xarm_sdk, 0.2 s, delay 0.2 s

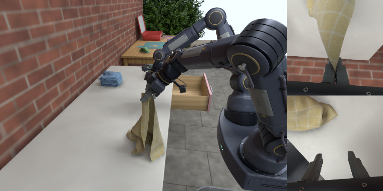R 535 -195 977, 21 26 -94, 79 -61 1, 50. L 521 49 1084, 64 -2 -77, 4 100 0, 2. Base. Camera 378 729 1457, 18 -87 -46, -98 -19 -3
right.set_servo_cartesian([534.7, -195.4, 976.9, 179.6, -19.7, 52.6])
right.set_gripper_position(384)
left.set_servo_cartesian([521.3, 48.8, 1084.3, 179.9, 39.9, 177.8])
left.set_gripper_position(14)
base.move(0.0, 0.0, 0.0)

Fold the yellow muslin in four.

right.set_servo_cartesian([550.0, -194.2, 973.9, 179.4, -15.5, 55.0])
left.set_servo_cartesian([483.9, 58.3, 1053.5, 180.1, 36.8, 177.6])
left.set_gripper_position(22)
base.move(0.0, -0.1, 0.0)
